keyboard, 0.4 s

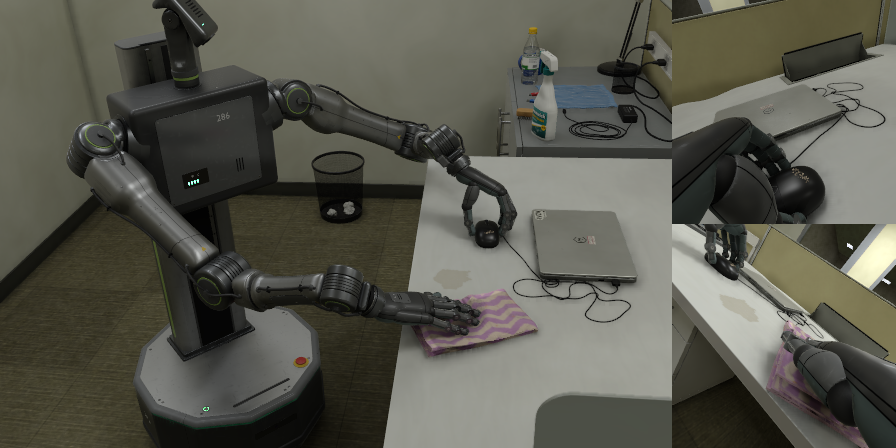R 122 926 1137, 26 96 7, 94 -26 20, 33, tips 66 123 89, 31 168 119, 7 181 122, -19 169 119, -43 138 111. L 323 862 1472, -3 92 -38, -98 6 21, 53, tips 18 -19 148, 25 -89 149, 4 -91 149, -14 -89 145, -33 -88 130. Camera 1639, -3 49 87, 100 6 0

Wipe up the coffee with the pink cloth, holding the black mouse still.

R> d15 s14 e11 x2 L> x15
